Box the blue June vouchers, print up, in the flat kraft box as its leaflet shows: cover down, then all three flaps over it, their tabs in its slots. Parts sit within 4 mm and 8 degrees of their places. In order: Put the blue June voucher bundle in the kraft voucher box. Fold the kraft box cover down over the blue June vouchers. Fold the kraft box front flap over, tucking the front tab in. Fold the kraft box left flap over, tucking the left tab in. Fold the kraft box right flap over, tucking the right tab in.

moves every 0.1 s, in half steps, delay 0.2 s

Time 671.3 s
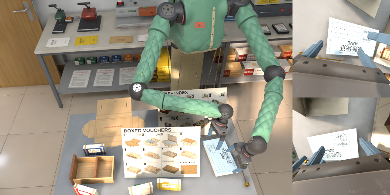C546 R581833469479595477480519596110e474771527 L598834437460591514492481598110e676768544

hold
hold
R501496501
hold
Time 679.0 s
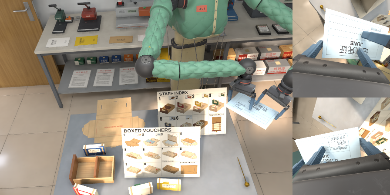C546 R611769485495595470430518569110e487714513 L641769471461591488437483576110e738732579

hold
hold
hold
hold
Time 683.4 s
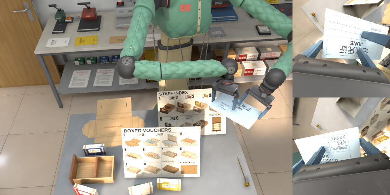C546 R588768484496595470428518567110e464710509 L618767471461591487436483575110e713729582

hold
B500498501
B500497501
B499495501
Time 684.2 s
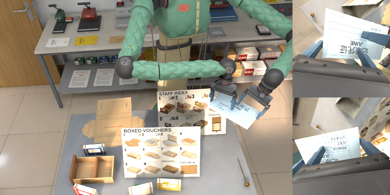C546 R585768484496595470428518567110e462710508 L616767471461591487435483574110e710729582

B499490501
B498490501
B498490501
B499490501
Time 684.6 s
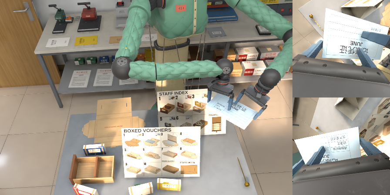C546 R582768483496595470428518567110e458710508 L612767471461591487435483574110e706729582

B499490502
B499491502
B499492501
B499493500
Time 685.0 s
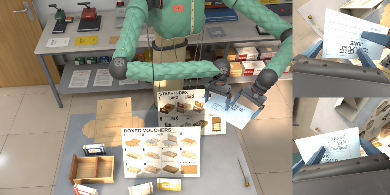C546 R578768483496595470427518566110e455710507 L609767471462591487435483574110e702729582

B499495500
B499497501
B500498501
hold
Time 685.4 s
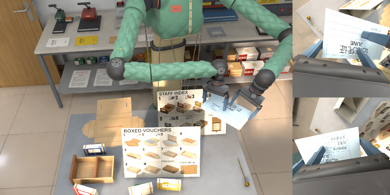C546 R576768483496595470427518566110e452710506 L607767471462591487435483574110e700729582

B500499500
B499497500
B499496500
B499494501
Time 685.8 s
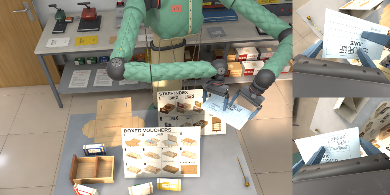C546 R576768483496595470427518566110e452710506 L607767471461591487435483574110e699729582

B499493501
B499492501
B499491501
B499490502
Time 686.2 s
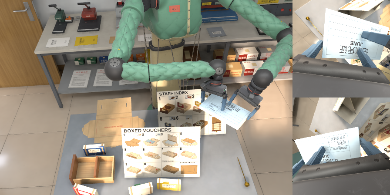C546 R573768483496595470427518566110e449710506 L604767471462591487434483574110e697729583

B499490501
B498490501
B498490501
L489496508 B499490501
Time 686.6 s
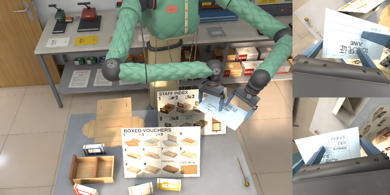C546 R570768482496595470427518566110e446710505 L601767470462591487434483573110e693729583

B499491501
B499492502
B499493501
B499494501
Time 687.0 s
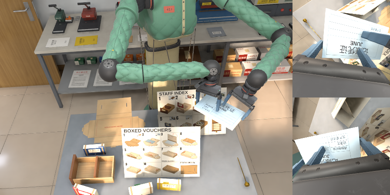C546 R566768482496595470426518565110e442710504 L597767470462591486434483573110e689729583

B499495501
hold
hold
B500499500
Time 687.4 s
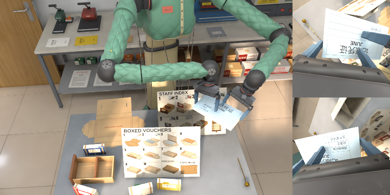C546 R564768482496595470426518565110e440710504 L595767470462591486434483573110e687729583

B500498500
B500496500
B499495501
B499494501
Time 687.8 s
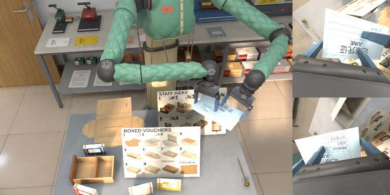C546 R564768482496595470426518565110e440710504 L595767470462591486434483573110e686729583

B499493501
B499491501
B499490501
B498490501
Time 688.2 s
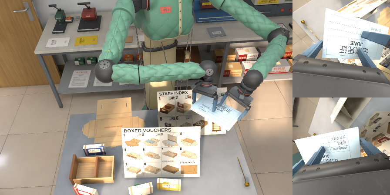C546 R561768482496595470426518565110e437710503 L592767470462591486433483573110e684729583

B498490502
B499490502
B499490501
B499490501
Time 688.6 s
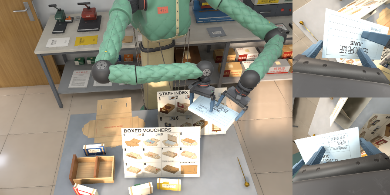C546 R558768481497595470426518565110e434711502 L589767470462591486433483572110e680729584

B499491501
B499493501
B499493501
B499494501
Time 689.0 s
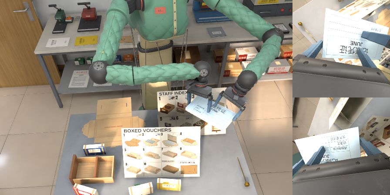C546 R554768481497595470426518564110e430710501 L586767470462591486433483572110e676729584

B499496500
hold
hold
B500499501
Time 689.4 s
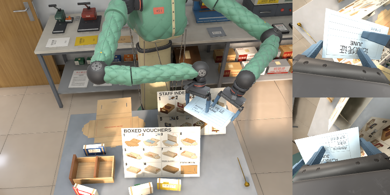C546 R552768481497595470426518564110e428710501 L584767470462591486433483572110e674729584

B500497501
B499496501
B499494501
B499493501
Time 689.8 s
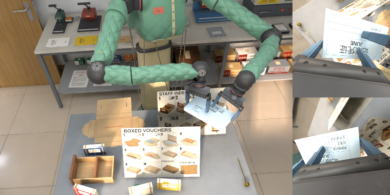C546 R553768481497595470425518564110e428710501 L584767470462591486433483572110e673729584

B499492501
B499491501
B499490501
B498490501
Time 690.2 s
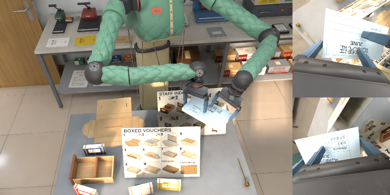C546 R549768481497595470425518564110e425710500 L581767469462591486432483572110e670729584

B498489501
B499490501
B499490501
B499491501
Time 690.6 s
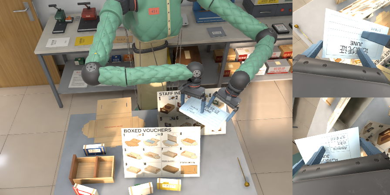C546 R546768480497595470425518564110e422711500 L577767469462591486432483571110e666729584

B499492502
B499493501
B499494501
B499496501
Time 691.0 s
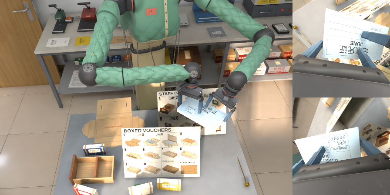C546 R543768480497595470425518563110e418710499 L574767469462591485432483571110e663729584

B499497500
hold
hold
B500498501
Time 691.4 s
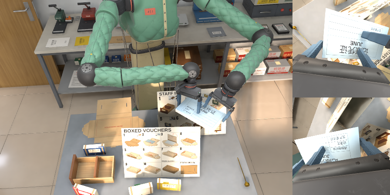C546 R541768480497595470425518563110e417710498 L572767469462591485432483571110e661729584

B500496501
B499495501
B499493501
B499492501
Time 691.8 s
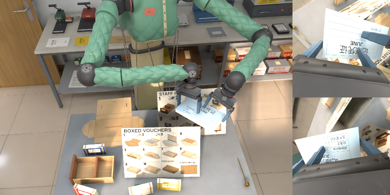C546 R541768480497595470425518563110e416711498 L572767469462591485432483571110e660729584

B499491501
B499490501
B499490501
B498490501
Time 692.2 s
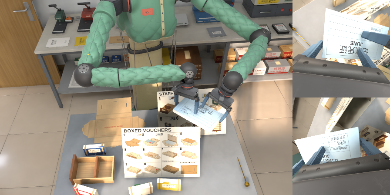C546 R537768479497595470424518563110e413710498 L569767469462591485431483571110e657729584

B498490501
B499490501
B499491501
B499491502
